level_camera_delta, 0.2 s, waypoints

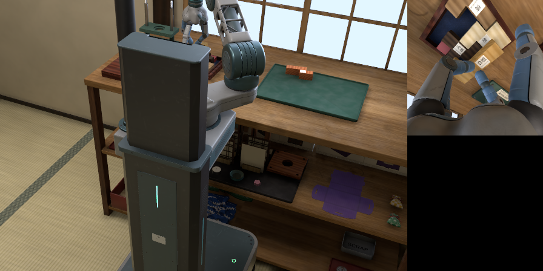R -15 856 1849, -2 100 0, -90 -2 44, 8, tips 0 -14 156, 99 0 155, 0 13 156, -101 0 155. Base. Camera 1737, 2 59 81, 100 -3 0

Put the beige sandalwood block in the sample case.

R487507507501501500492t500513493i500500500m500479487r500500500 B500500500
